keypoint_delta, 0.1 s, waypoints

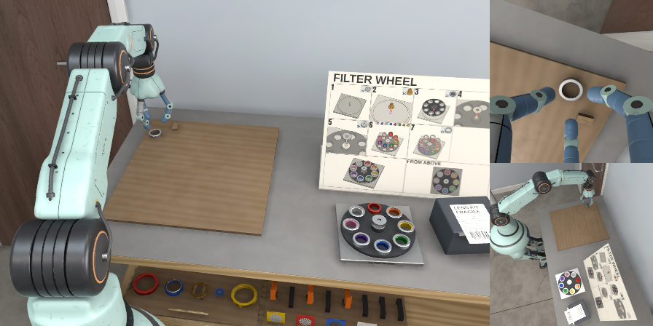R -288 764 1156, 0 100 -1, 37 1 93, 45, tips 0 -30 146, 26 15 147, -26 15 147. Base. Camera 829, -1 63 78, 100 2 0

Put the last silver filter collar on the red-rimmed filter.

R500530500502500504498500496t500500500i500500500m500500500 B499500500
